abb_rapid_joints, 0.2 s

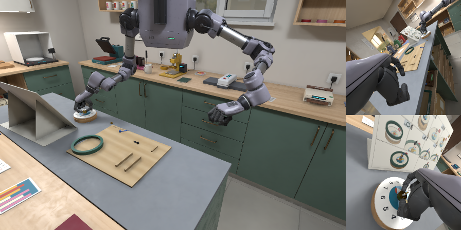R joints -22 15 112 -18 -69 63, 334 -414 920, 0 1 -100, 63 -77 -1, 10, tips 15 28 108, 22 62 110, 5 44 63, -12 42 57, -28 39 51. L joints -17 67 103 120 -52 -78, 379 381 1023, 14 -31 -94, -40 85 -34, 10, tips 15 -29 108, 22 -64 109, 5 -44 74, -11 -40 66, -27 -38 59. Torso joints 775. Base. Camera 1157 434 1453, -84 -28 -46, -33 94 2
T_ROB_R: MoveAbsJ [-22.1,15.3,111.7,-17.6,-69.4,62.6], vmax, fine, tool0;
T_ROB_R: g_MoveTo 9.7;
T_ROB_R: Set_thumb [14.7,28.4,108.2];
T_ROB_R: Set_index [22.2,61.9,109.7];
T_ROB_R: Set_middle [5.0,44.4,63.3];
T_ROB_R: Set_ring [-11.6,41.6,56.6];
T_ROB_R: Set_little [-27.6,39.5,51.4];
T_ROB_L: MoveAbsJ [-17.4,66.7,103.5,120.2,-52.4,-78.4], vmax, fine, tool0;
T_ROB_L: g_MoveTo 9.8;
T_ROB_L: Set_thumb [15.2,-29.0,108.4];
T_ROB_L: Set_index [22.4,-63.8,109.4];
T_ROB_L: Set_middle [5.0,-43.8,73.8];
T_ROB_L: Set_ring [-11.3,-40.1,66.5];
T_ROB_L: Set_little [-27.0,-37.5,59.1];
Set_torso [774.6];
Set_base [0.0,0.0,0.0];

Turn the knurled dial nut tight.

T_ROB_R: MoveAbsJ [-13.8,7.8,105.7,-28.9,-85.6,81.1], vmax, fine, tool0;
T_ROB_R: g_MoveTo 0.0;
T_ROB_R: Set_thumb [17.1,39.7,103.2];
T_ROB_R: Set_index [21.2,50.1,102.8];
T_ROB_R: Set_middle [5.0,44.6,63.0];
T_ROB_R: Set_ring [-11.6,41.9,56.2];
T_ROB_R: Set_little [-27.5,40.1,50.9];
T_ROB_L: MoveAbsJ [-17.3,66.6,103.4,120.2,-52.5,-78.4], vmax, fine, tool0;
T_ROB_L: g_MoveTo 9.9;
T_ROB_L: Set_thumb [15.2,-29.3,108.5];
T_ROB_L: Set_index [22.3,-63.1,109.3];
T_ROB_L: Set_middle [5.0,-43.8,73.7];
T_ROB_L: Set_ring [-11.3,-39.3,66.0];
T_ROB_L: Set_little [-27.0,-37.5,59.0];
Set_base [0.1,0.0,0.0];
